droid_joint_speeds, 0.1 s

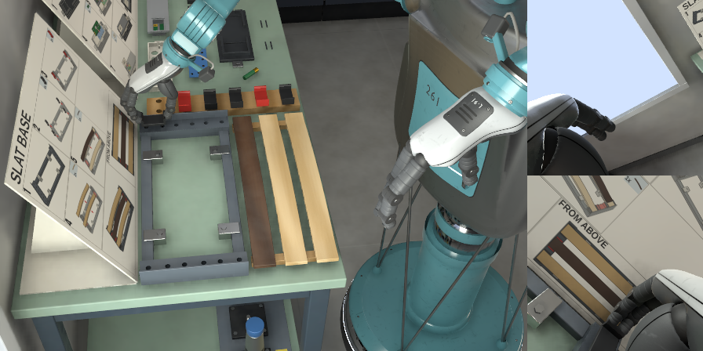R joints 80 62 -73 105 46 -72 66, 580 -351 54, 1 0 -100, 95 -32 1, 41, tips 13 19 124, 19 75 125, 3 76 125. L joints 118 53 -50 105 83 -115 46, 467 290 397, 0 0 -100, -100 0 0, 96, tips 15 12 123, 21 -106 124, 4 -106 125. Torso joints 229. Base. Camera 876 658 961, -33 -61 -72, -89 46 2

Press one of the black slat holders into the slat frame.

[0.00, 0.00, 0.00, 0.00, 0.00, 0.00, 0.00, 0.72, 0.000, 0.000, 0.000, 0.000, 0.000, 0.000, 0.000, 0.000, 0.000, 0.00, 0.00, 0.00, 0.00, 0.00, 0.00, 0.00, 0.00, 0.000, 0.000, 0.000, 0.000, 0.000, 0.000, 0.000, 0.000, 0.000, 0.000, 0.000, 0.000, 0.00]
